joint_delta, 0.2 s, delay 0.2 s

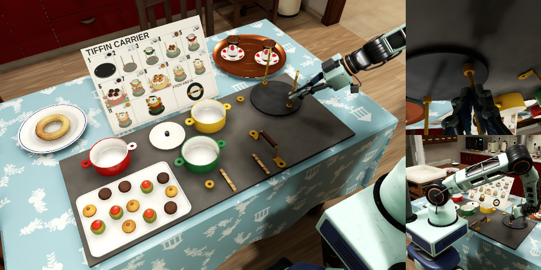R joints 63 60 32 101 30 35 -126, 526 -142 91, 40 58 -71, -83 56 0, 7. Torso joints 392. Base. Camera -50 495 829, 58 -28 -76, -46 -89 -2

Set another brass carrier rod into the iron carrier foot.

R499502501501501497499511
